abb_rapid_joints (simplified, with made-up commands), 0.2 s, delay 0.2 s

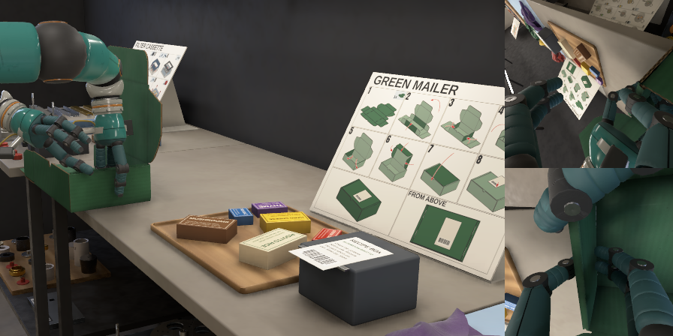R joints 100 29 -84 70 89 -90 -28, 534 -60 36, 0 -20 -98, 1 98 -20, 14, tips 0 -15 145, 12 15 147, -12 15 147. L joints 64 38 -60 124 18 -52 10, 456 -100 118, 57 -72 -40, 34 65 -68, 75, tips 0 50 144, 12 -43 145, -12 -43 146. Torso joints 466. Base. Camera 46 -1297 385, 53 81 -23, 84 -54 1
T_ROB_R: MoveAbsJ [99.8,29.4,-84.0,70.4,88.9,-89.7,-27.8], v10, fine, tool0;
T_ROB_R: g_MoveTo 13.6;
T_ROB_R: Set_thumb [0.0,-15.5,145.1];
T_ROB_R: Set_index [11.5,15.1,146.8];
T_ROB_R: Set_middle [-11.5,15.3,147.0];
T_ROB_L: MoveAbsJ [64.4,38.1,-60.4,124.0,18.1,-52.5,9.7], v10, fine, tool0;
T_ROB_L: g_MoveTo 75.5;
T_ROB_L: Set_thumb [0.0,49.9,143.9];
T_ROB_L: Set_index [11.5,-42.5,145.3];
T_ROB_L: Set_middle [-11.5,-42.9,145.5];
Set_torso [466.0];
Set_base [0.0,0.0,0.0];

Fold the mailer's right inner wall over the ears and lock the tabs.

T_ROB_R: MoveAbsJ [99.7,29.4,-84.1,70.2,88.9,-89.6,-27.8], v10, fine, tool0;
T_ROB_R: g_MoveTo 13.2;
T_ROB_R: Set_thumb [0.0,-15.4,145.3];
T_ROB_R: Set_index [11.5,14.6,146.6];
T_ROB_R: Set_middle [-11.5,14.9,146.4];
T_ROB_L: MoveAbsJ [63.9,38.7,-60.0,124.4,18.6,-52.3,10.0], v20, fine, tool0;
T_ROB_L: g_MoveTo 78.3;
T_ROB_L: Set_thumb [0.0,52.0,143.9];
T_ROB_L: Set_index [11.5,-42.8,145.3];
T_ROB_L: Set_middle [-11.5,-43.1,145.6];
